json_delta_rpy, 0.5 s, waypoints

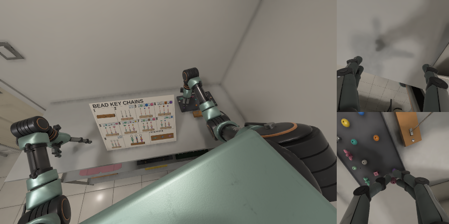R 537 -374 867, 0 0 -100, -81 58 0, 6, tips 0 -12 145, 12 8 146, -12 14 147. L 522 340 876, 0 0 -100, 0 -100 0, 126, tips 0 75 145, 12 -74 147, -12 -74 147. Base. Camera 119 -33 1486, 52 -26 -81, -44 -90 0

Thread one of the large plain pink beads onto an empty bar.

{"right": {"position": {"x": -41.1, "y": -78.1, "z": 42.0}, "rotation": {"roll": 0.3, "pitch": -0.1, "yaw": -5.2}, "grip": 0.02, "thumb": {"thumb_x": 0.0, "thumb_y": 2.2, "thumb_z": -0.7}, "index": {"index_x": 0.0, "index_y": 0.6, "index_z": -0.1}, "middle": {"middle_x": 0.0, "middle_y": -2.5, "middle_z": -0.7}}, "left": {"position": {"x": 0.2, "y": 0.3, "z": -0.3}}, "base": {"forward": 0.1, "left": 0.1, "turn_left": 0.0}}
